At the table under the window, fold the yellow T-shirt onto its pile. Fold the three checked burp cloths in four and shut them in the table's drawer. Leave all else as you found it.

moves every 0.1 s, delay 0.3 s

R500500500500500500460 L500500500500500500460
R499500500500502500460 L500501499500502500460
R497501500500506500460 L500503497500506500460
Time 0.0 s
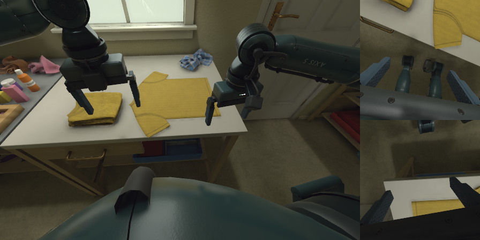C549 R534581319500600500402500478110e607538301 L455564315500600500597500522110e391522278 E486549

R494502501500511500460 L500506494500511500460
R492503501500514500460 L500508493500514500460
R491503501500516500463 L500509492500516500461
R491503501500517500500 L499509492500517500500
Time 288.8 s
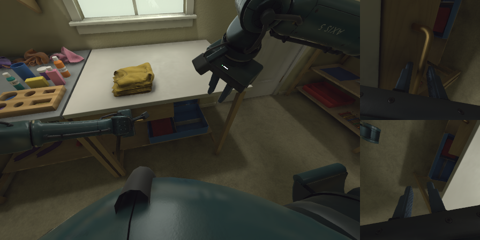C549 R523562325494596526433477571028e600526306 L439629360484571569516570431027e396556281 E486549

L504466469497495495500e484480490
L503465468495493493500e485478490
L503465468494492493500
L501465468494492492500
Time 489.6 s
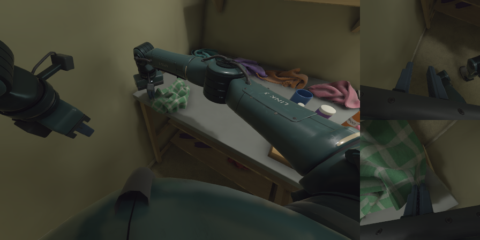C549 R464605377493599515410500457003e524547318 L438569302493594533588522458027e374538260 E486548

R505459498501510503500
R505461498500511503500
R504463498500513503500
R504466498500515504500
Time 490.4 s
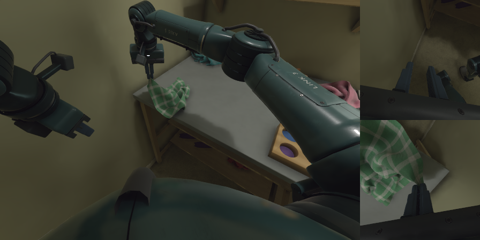C549 R468576375490597520401493487003e534534322 L438569302493594533588522458027e374538259 E486548

R503472496501517505500
R504473495501517505500
R505473496500516504500
R504473495500516504500
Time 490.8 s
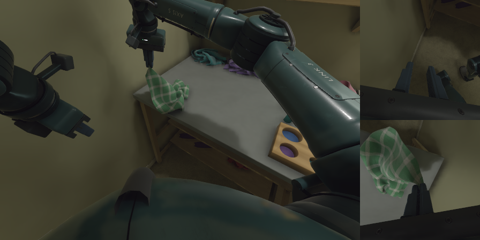C549 R469563374488596524402486511003e538528322 L438569302493594533588522458027e374538259 E486548

R504473494501517505500
R505473494501517505500
R506471495500516505500
R505471494500516505500
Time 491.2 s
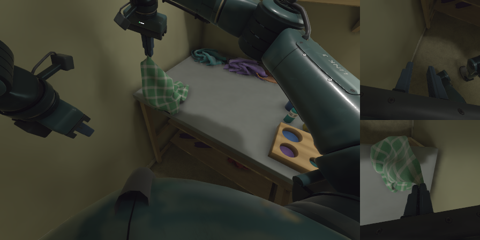C549 R471552372488596527408479534003e540522321 L438569302493594533588522458027e374538259 E486548

R505469493500516505500
R506468492501515505500
R507467491501514506500
R507467491501513507500
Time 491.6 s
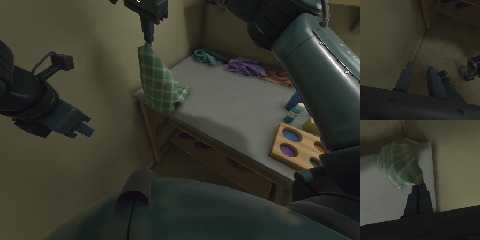C549 R473540369488594531421472555003e542516320 L438569302493594533588522458027e374538259 E486548

R508466489501512507500
R509465488501511507500
R509464486501511507500
R510463485501512507500
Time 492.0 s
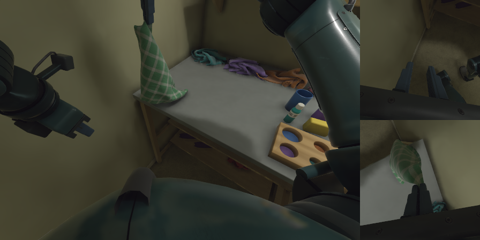C549 R476526365486593535436465569003e545510318 L438569302493594533588522458027e374538259 E486548

R511463484501512507500e510478489
R511463483501512507500e512473485
R511462483501511507500e511473483
R512462482500511507500e509476484
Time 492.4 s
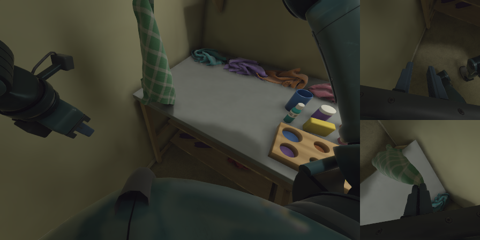C549 R481508358483590539455457578003e550500314 L438569302493594533588522458027e374538259 E486548

R511465483500510506500e508477482
R510469485501509506500e507480484
R508476489501507504500e504486488
R506484493500505503500e503489490
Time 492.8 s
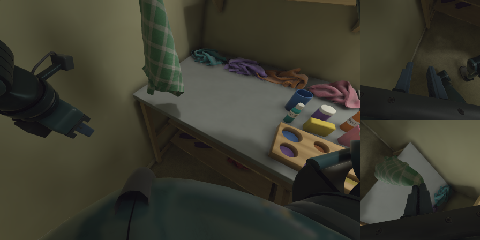C549 R485494351481588543471453583003e553492308 L438569302493594533588522458027e374538259 E486548

R502492496
R501497499500501501500
R500500500
hold
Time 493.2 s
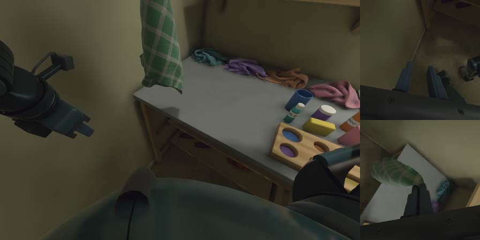C549 R488485347480587545481451585003e555485303 L438569302493594533588522458027e374538259 E486548

hold
hold
hold
hold
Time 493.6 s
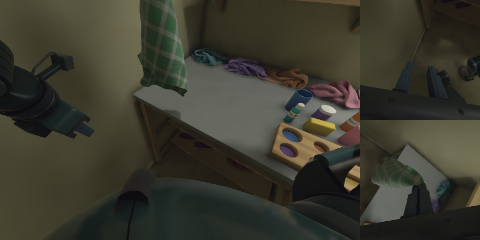C549 R488485347480587545481451585003e555484302 L438569302493594533588522458027e374538259 E486548

hold
hold
hold
hold
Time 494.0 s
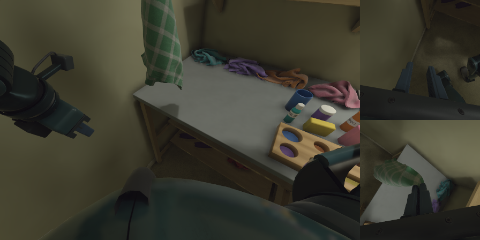C549 R488485347480587545481451585003e555485302 L438569302493594533588522458027e374538259 E486548

B497499497
B488497489
B476495477
B464492465
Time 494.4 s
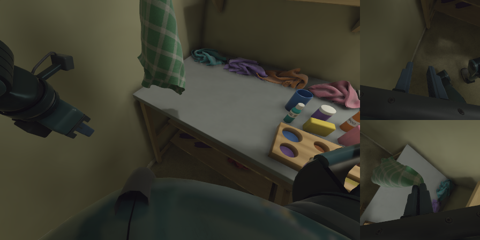C549 R488485347480587545481451585003e555485302 L438569302493594533588522458027e374538259 E486548

B454490455
R501499499 B446489448
B439489442
B435488438
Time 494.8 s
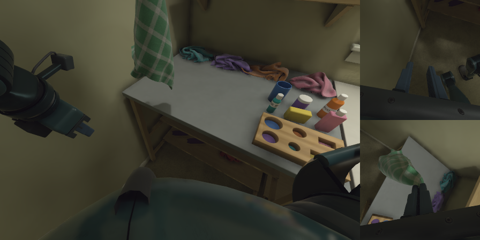C549 R488485347480587545481451585003e555484302 L438569302493594533588522457027e374538259 E486548

B434488437
B436488438
B439488441
B445489446
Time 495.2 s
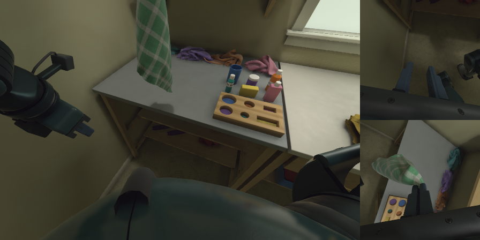C549 R488485347480587545481451585003e551485307 L438569302493594533588522458027e371538260 E486548

B452491454
B462493463
B473494473
B485496485
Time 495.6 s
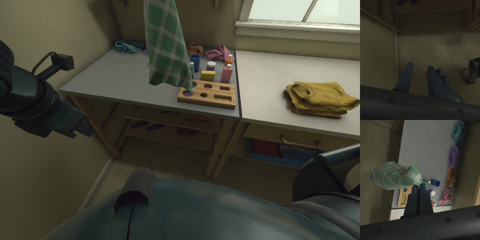C549 R488485347479587545482451585003e555485302 L438569302492594533588522458027e373538260 E486548

hold
B500498500
B501496499
B499493497
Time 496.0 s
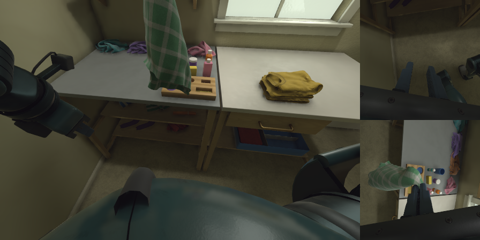C549 R488485347480587545482451585003e555485303 L438569302493594533588522458027e373538260 E486548

B498490496
B497487495
B496484494
B496482493
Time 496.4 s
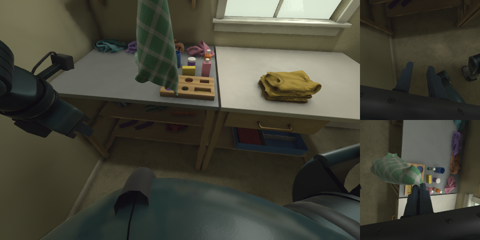C549 R488485347480587545481451585003e554485302 L438569302493594533588522458027e373538259 E486548

B496480492
B496478491
B495476490
B495474489
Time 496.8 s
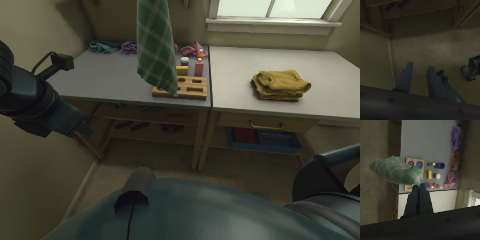C549 R488485347480587545481451585003e555485302 L438569302493594533588522458027e374538259 E486548

B495471489
B494469488
B493468487
B493467486
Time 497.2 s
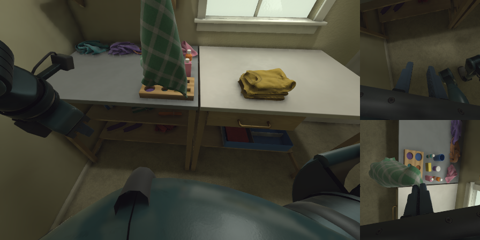C549 R488485347480587545481451585003e553485302 L438569302493594533588522458027e372538259 E486548

B493465486
B493463486
B493462485
B493462484
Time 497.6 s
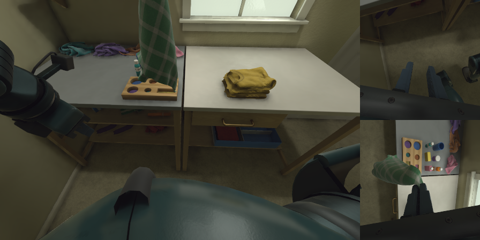C549 R488485347480587545481451585003e553485302 L438569302493594533588522458027e372538259 E486548

B492461484
B492460484
B492459484
B492459484
